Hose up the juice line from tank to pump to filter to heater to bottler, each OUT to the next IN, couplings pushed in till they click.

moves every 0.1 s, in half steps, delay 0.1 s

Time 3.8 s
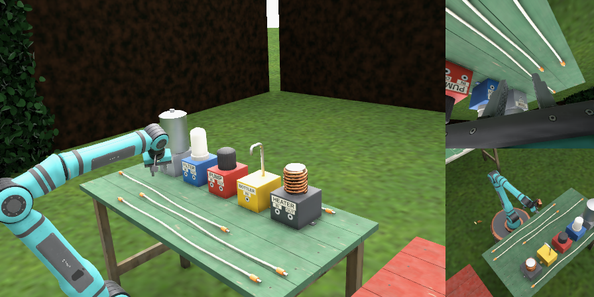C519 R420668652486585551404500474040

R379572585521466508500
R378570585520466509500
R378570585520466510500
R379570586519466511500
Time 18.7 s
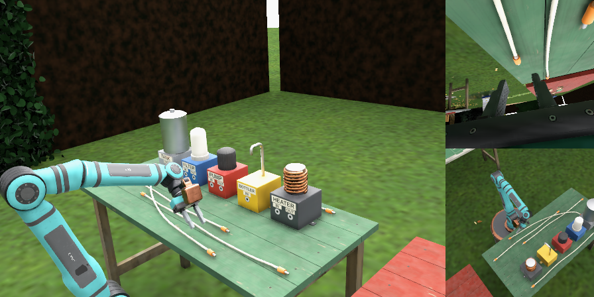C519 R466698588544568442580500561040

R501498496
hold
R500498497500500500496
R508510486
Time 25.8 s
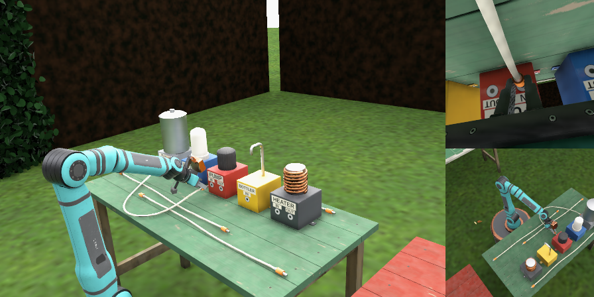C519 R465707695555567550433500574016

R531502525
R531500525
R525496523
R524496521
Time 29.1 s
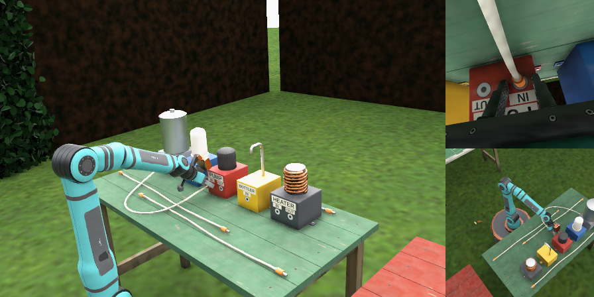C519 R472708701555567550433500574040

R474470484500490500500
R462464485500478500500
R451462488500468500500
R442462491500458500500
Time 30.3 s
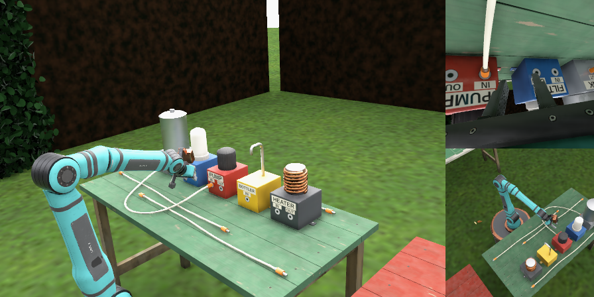C519 R449696699522568570405501530040

R417486503500446500500
R415488502500444500500
R416492502500444500500
R416494500500444502500
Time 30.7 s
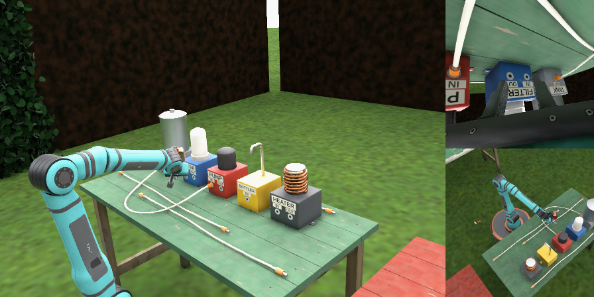C519 R437694700502568574400501503040

R418496500500446502500
R418498498500446502500
R417502497500446500500
R417506495500446500500
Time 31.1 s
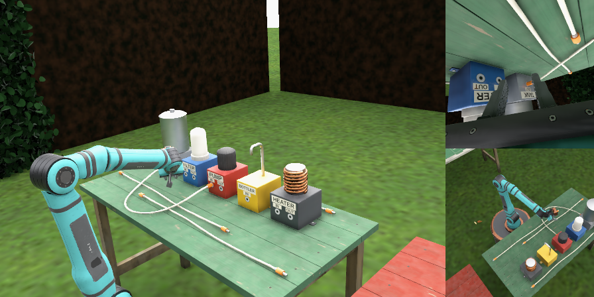C519 R425694700482567571403500475040

R418508494500446500500
R419512492499446502500
R421516492499446502500
R424518491499446502500
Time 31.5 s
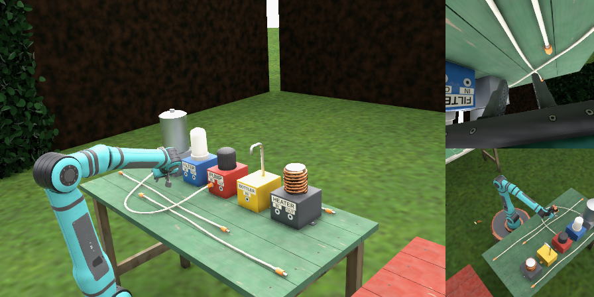C519 R412695699463567564414501449040

R432518490499454502500
R443516491500462500500
R463512494499476501500
hold
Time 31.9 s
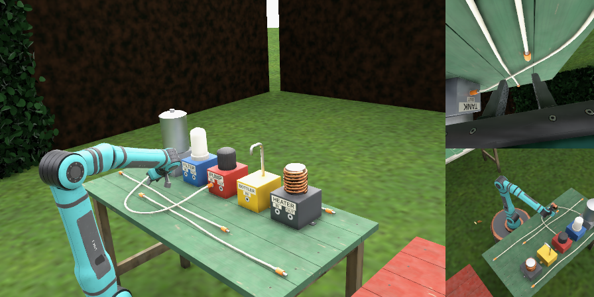C519 R402698698448567553429500430040

hold
R496498498500498500500
R497498497
hold
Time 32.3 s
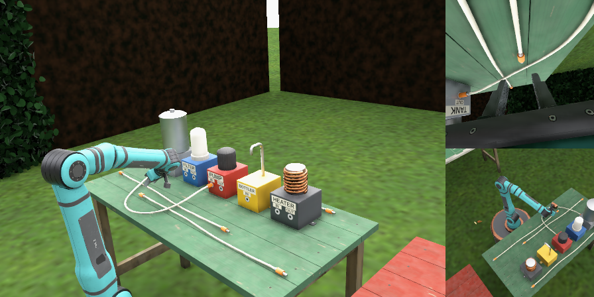C519 R400699698445567549433500426040

R494502500500500500496
R478518512
R457538528500502500500
R440562541501506501500
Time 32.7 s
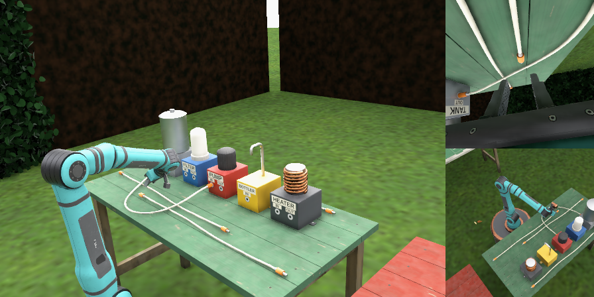C519 R399699698445567550433500426036

R430576547501508501500
R436580542501510501500
R448574535501510501500
R466560525
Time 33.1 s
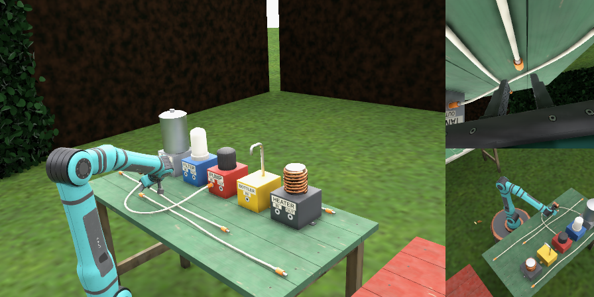C519 R390709705446567551431500428036

R480542514503506500500
R490526507
hold
R497502500500502500500
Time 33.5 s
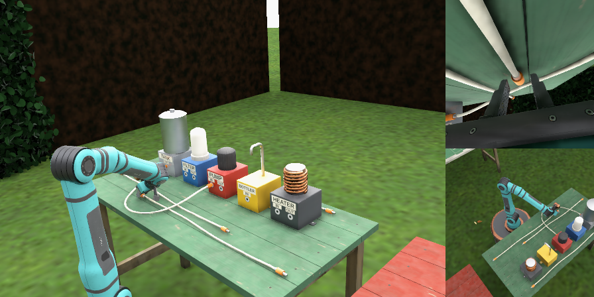C519 R385717708448566554428500430036

R499498499500500500464
hold
R500498497500500500500
hold
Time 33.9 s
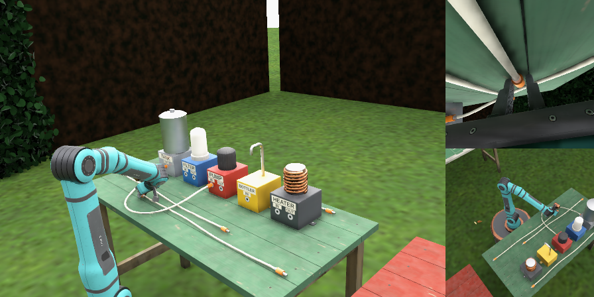C519 R385718708448566554428500431017

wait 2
R500490500
R504480501500502500500
R507464504500510500500
R510452504500520500500
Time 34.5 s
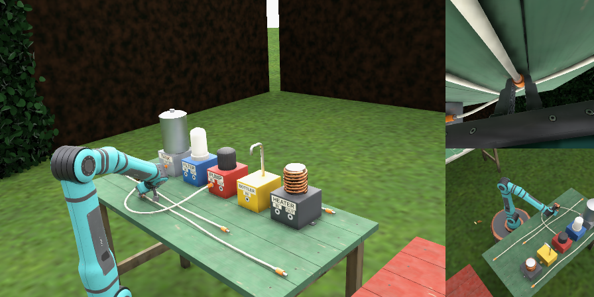C519 R385717709448566554428500431016

R516442507500534500500
R520438507501544499500
R527434512503550500500
R534436515503554500500
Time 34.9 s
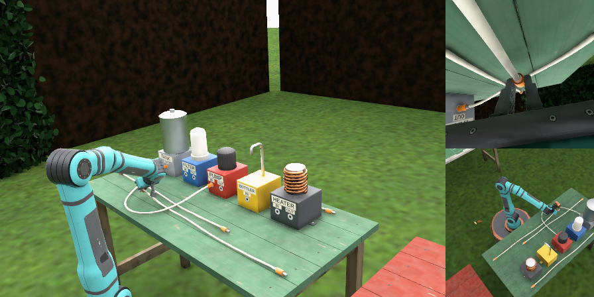C519 R387710710456567560419500441016

R540442518502556501500
R547448523500556500500
R552456526500556500500
R558466527501556498500
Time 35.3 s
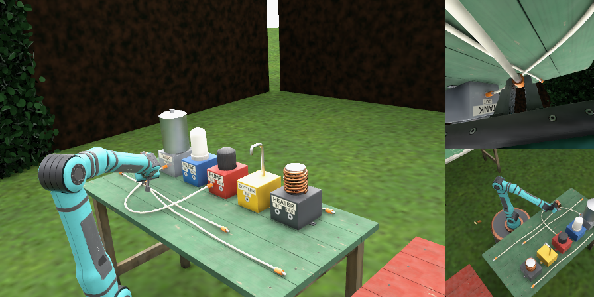C519 R393702712474566570406500466016

R562478530502556499500
R563486529502556498500
R565494531502554498500
R562500530500554498500
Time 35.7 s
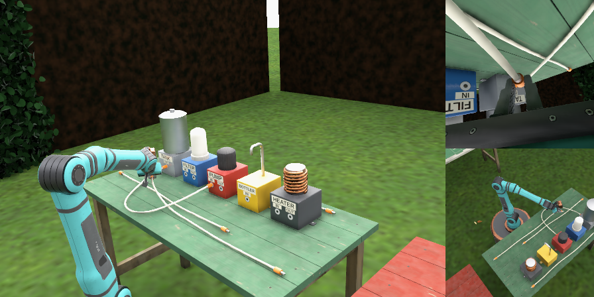C519 R402698717495566575400500494016

R560508529500552500500
R556512528502552500500
R555514528502550500500
R553516527502548500500
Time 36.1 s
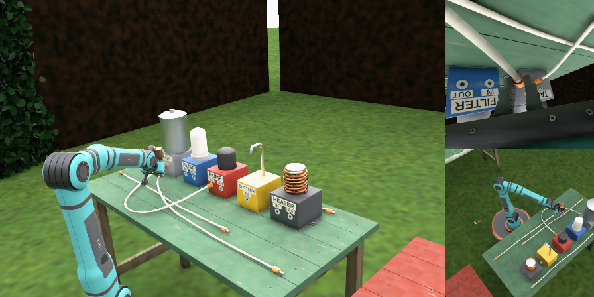C519 R411699721516567573402500521016

R552518531502550499500
R556520531502552499500
R556520535501554497500
R555520537501556497500
